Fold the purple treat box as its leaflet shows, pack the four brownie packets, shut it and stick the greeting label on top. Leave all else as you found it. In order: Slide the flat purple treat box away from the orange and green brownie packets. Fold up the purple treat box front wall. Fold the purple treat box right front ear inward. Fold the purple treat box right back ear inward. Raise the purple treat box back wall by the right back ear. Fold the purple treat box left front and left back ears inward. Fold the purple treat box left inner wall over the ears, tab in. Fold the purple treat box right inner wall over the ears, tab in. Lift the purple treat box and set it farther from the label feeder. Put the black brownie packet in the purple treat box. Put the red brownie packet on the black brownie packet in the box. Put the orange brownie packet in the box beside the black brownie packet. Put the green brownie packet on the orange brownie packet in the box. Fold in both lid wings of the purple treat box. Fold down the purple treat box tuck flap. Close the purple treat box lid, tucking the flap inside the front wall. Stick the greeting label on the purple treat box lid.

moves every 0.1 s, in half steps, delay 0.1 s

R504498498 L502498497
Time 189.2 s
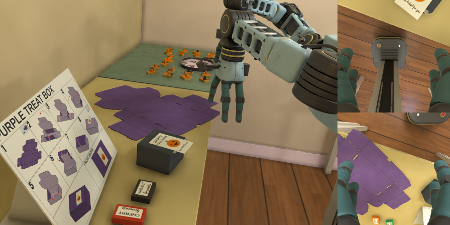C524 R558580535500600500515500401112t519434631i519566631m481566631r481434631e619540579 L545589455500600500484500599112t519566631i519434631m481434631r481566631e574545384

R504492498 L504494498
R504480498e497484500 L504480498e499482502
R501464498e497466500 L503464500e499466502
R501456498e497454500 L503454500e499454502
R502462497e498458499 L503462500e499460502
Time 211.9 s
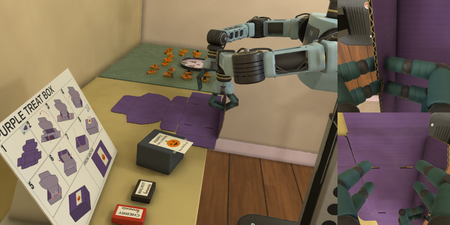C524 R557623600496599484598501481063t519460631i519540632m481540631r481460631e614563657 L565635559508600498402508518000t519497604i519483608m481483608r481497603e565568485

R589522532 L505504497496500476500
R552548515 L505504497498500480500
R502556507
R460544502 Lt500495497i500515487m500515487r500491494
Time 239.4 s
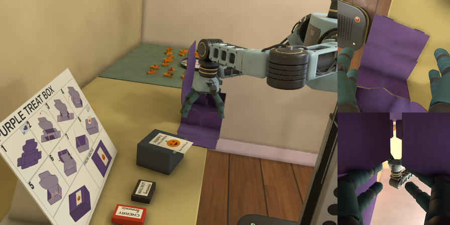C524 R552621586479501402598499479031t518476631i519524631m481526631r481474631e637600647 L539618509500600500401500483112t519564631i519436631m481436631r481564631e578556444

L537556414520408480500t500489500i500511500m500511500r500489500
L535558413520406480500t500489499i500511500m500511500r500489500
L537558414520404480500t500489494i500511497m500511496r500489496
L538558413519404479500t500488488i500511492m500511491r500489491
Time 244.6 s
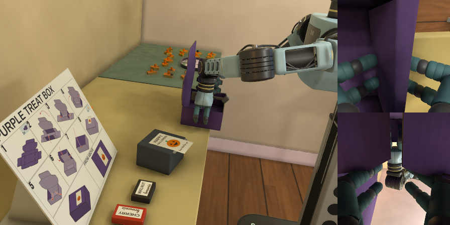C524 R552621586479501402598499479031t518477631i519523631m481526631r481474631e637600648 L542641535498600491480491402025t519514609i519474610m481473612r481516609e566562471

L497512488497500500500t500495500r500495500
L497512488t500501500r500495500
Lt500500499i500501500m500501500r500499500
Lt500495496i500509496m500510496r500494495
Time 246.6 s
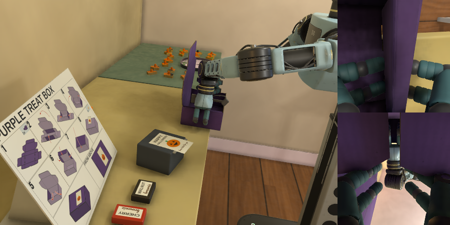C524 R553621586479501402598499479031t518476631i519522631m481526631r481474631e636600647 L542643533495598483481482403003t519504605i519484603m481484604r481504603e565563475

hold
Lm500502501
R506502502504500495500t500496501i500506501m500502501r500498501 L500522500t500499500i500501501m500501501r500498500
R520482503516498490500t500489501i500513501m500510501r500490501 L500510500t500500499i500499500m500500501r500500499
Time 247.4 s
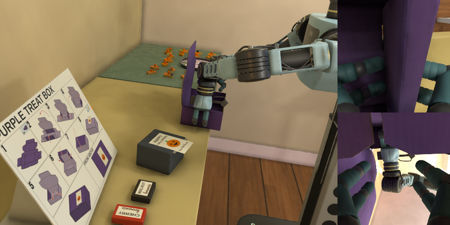C524 R557616587481520404598494480068t518457632i519541632m481542632r481458632e640593655 L541644533496598482481482404011t519508606i519482604m481481604r481508604e565563475

R510490533572496486500t500498500 L504478498503500500500t500529517i500478525m500476525r500527516
R503500538576496488500 L502480497t500518513m500483518r500521514
R496506540576498488500 L503492500501500498500t500508507i500482510m500482510r500510508
R495510542577498489500 L502496504501502498500i500480506m500476506
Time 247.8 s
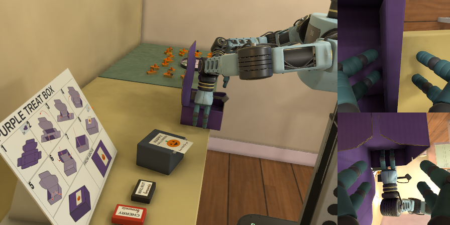C524 R559615592486556419598494479075t519454631i519545631m481546631r481454631e639580662 L542639533496599484481484403052t519538622i519470627m481471628r481537620e565561473

R495510542577498489500 L503496505501502498500t500501501i500479504m500475504
R496508540577496489500 L505496507504500498500i500480501m500475501
R496508538577496489500 L505500507504500498500i500484499m500478499
R497508536577496489500 L504502508507500498500i500496498m500482498
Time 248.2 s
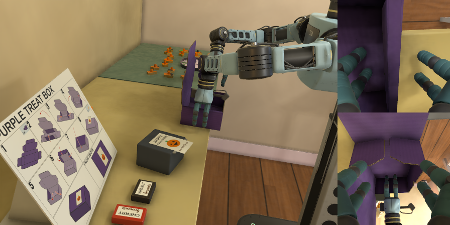C524 R558617600492585448598496479075t519454631i519545631m481546631r481454631e632575663 L542638534497599487480486403073t519540623i519450632m481453633r481539623e565560472

R498510534579496491500 L504504508507500498500i500509493m500490498
R498510534579498491500 L504502508508500499500i500512493m500497499
R499508527563498491500 L505502507i500511493m500509500
R500504516541498494500 Lm500514500
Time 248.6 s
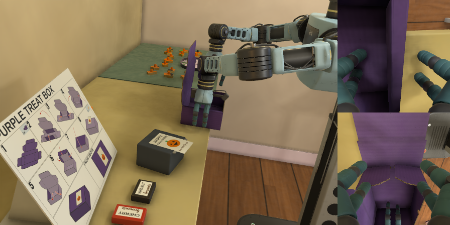C524 R558619607498599487598500479075t519454631i519546631m481546631r481454631e622572659 L542638536498600490480490402067t519540623i519456626m481441631r481539623e566561471

Lm500516495
Lm500512491
Lm500507492
hold
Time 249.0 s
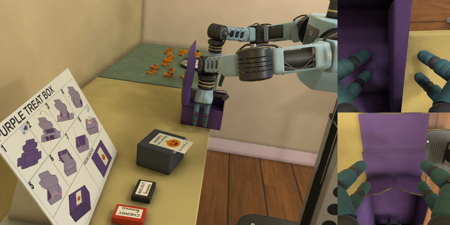C524 R557620608500600500598500480075t519454631i519546631m481546631r481454631e617572656 L542638536498600491480491402063t519540623i519461623m481458626r481539623e566561471

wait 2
L502498497
R502502497
hold
L502500497
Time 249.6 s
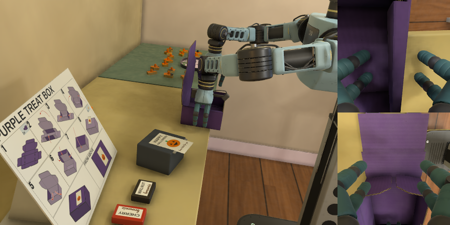C524 R558620608500600500598500480075t519454631i519546631m481546631r481454631e617572656 L542638536498600491480491402063t519540623i519461623m481460623r481539623e566561471

R503500500
hold
hold
R503526500t500492500i500508500m500508500r500492500 L502510504
R501550496t500486500i500515500m500515500r500485500 L504522508
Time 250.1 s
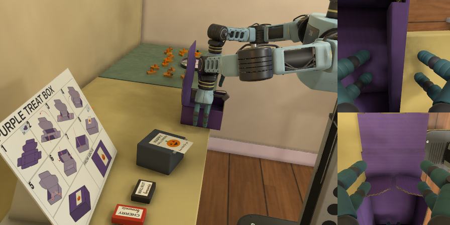C524 R558620608500600500598500480076t519454631i519546631m481546631r481454631e617572656 L542638536498600491480491402063t519540623i519461623m481460623r481539623e566561470

R499562482m500513500 L504530508
R496552463 L503528505
R492532445 L502520501
R488514432 Lm500498501
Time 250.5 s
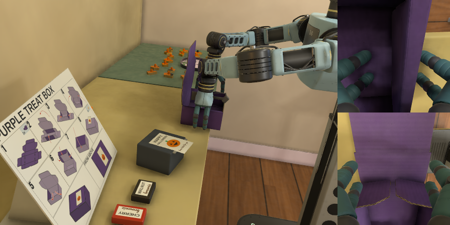C524 R557629605500600500598500480103t519441631i519559631m481559631r481440631e617575654 L543641537498600492480492402060t519540623i519463622m481462622r481539623e566563472

R486504428 Li500496502
R484498426 Lm500496502
R485498425 Li500494503
R484496424 Li500493503m500494503
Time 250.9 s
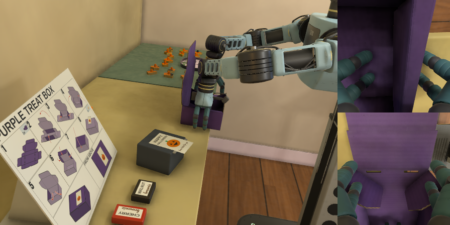C524 R555630595500600500598500480104t519440631i519560631m481558632r481440632e611577648 L543641538498600493480493402059t519540623i519464621m481464622r481539623e566563472

R487498439m500503499r500499499 Li500492503
R493498467 Li500492503m500493503
R504494524m500504499 L501516496494500501500i500492503m500493503
R515488581499502502500r500498499 Li500491503
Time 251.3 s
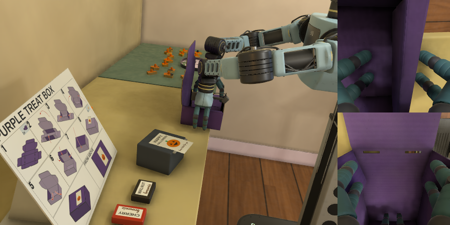C524 R553629586500600500598500480104t519440631i519560631m481559632r481441631e605578642 L543641537498600494480494402061t519540623i519463622m481462622r481539623e566563471

R525478624500510500500m500503499 Lm500493502
R531468642500520500500r500497499
R536448638500546500500 Li500492502
R535434624500564500500m500499500r500499500 Li500491502m500493502
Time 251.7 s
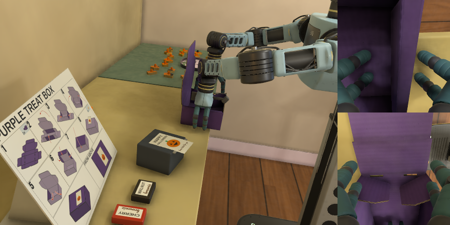C524 R557626603499600500597501474104t519440631i519560631m481562631r481439631e613576652 L542641537498600494480494402062t519540623i519462623m481461623r481539623e566563471

R526442587501558498500r500501501
R514464550
R505486519500516497500
Li500490502
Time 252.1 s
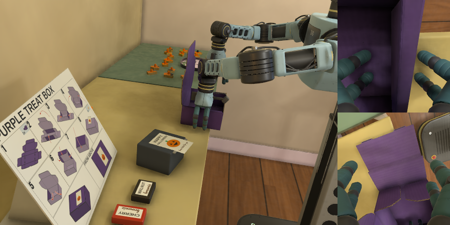C524 R561618617499600500586501449104t519440631i519560631m481561631r481440631e624571660 L543641537498600494480494402062t519540623i519462623m481461623r481539623e566563471

R500500500 Lm500492502
hold
Li500489502
Rt500499500
Rt500498500i500502500m500501500r500498500
Rt500496500i500504500m500504500r500496500
Rt500495500i500505500m500505500r500495500 Li500489502m500492501
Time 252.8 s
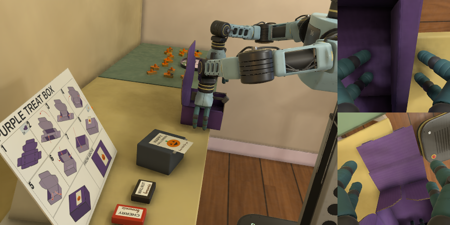C524 R562617617500600500585500447105t519439631i519561631m481561631r481439631e624570660 L542641537498600494480494402062t519540623i519461623m481461623r481539623e566563471

Ri500504500r500496500
hold
Li500488502
Lm500492501
hold
R510510513496516499500t500512500i500488500m500487500r500512500
R528528532488544496500 Lm500492501
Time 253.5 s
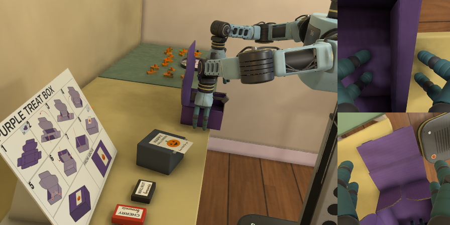C524 R561617617500600500585500447112t519434631i519566631m481566631r481434631e624570660 L542641537498600494480494402062t519540623i519461623m481460623r481539623e566563471

R546544552481570492500t500511500i500489500m500488500r500511500
R557554563476586491500t500510499i500490499m500489499r500510499 Lm500492501
R564556568475594490500t500511498i500489499m500488496r500510499
R565558569475596490500t500511493i500489495m500488491r500510496
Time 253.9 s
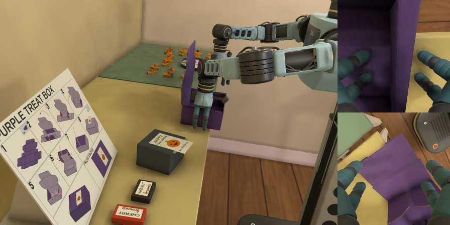C524 R567623623501600491566493425088t519449631i519553631m481551631r481447632e633570665 L542641537498600494480494402063t519540623i519461623m481460623r481539623e566563471

R565558569473596489500t500515485i500488488m500483483r500512488 Li500488501
R564558568473594489500t500515483i500483482m500485484r500517482
R562564567475592490500t500512486i500486484m500488487r500515484
R557576563477588490500t500505495i500490490m500495495r500510489
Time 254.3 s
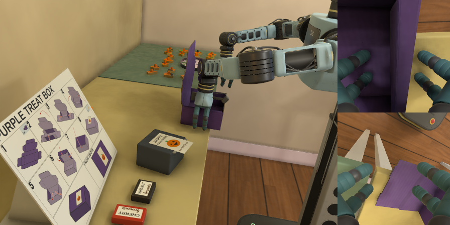C524 R578632633498597477518477404053t519467618i519537622m481533617r481463622e650564669 L542641537498600494480494402063t519540623i519461623m481460623r481539623e566563471

R547594550481572492500t500502497m500497497r500504495
R530608534487548494500t500502499i500498499m500498499r500502499
R515618517494526498500t500506497i500492497m500492496r500508497
R503622505t500502499i500496498m500496498r500504498
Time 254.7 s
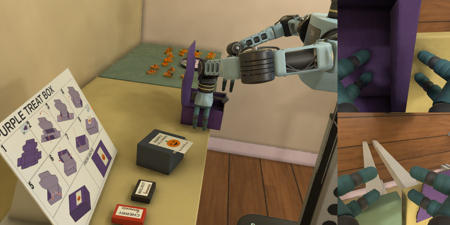C524 R585646641491594467477466409038t519473611i519527612m481527611r481473612e657559670 L542641537498600494480494402063t519540623i519461623m481460623r481539623e566563471

R496606486t500499500i500501499m500501500r500499499 Li500487502
R490576461t500497501e469550488
R485530448e475526493
R485486445
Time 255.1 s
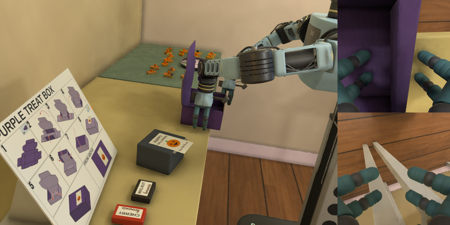C524 R585663640490594467472465410035t519474610i519525610m481525610r481475610e653568668 L542641537498600494480494402063t519540623i519461623m481460623r481539623e566563471

R487446454500498500500
R491418463
R488402467500494500500
R482394465500490500500m500501500 Lm500493501
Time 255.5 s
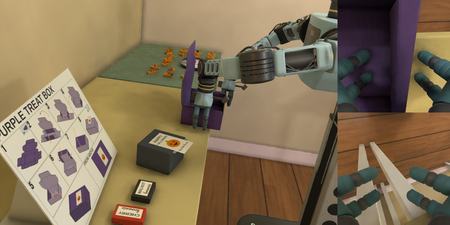C524 R583658632490594467473466410036t519474611i519526611m481526611r481474611e652567669 L542641537498600494480494402063t519540623i519461623m481460623r481539623e566563471

R464396462500482500500
R444406458498476499500
R431416456498476499500
R427422450498486499500
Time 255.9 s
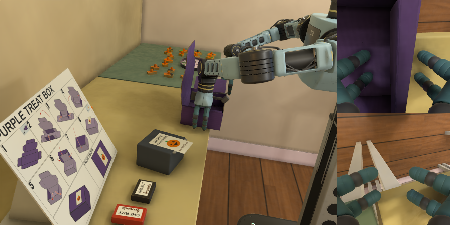C524 R579641627492594467480466408036t519474611i519526611m481526611r481474611e651565669 L542641537498600494480494402063t519540623i519461623m481460623r481539623e566563471

R430426447500498500500m500502500
R435428444500506500500m500502501
R440432437500510500500
R443438430
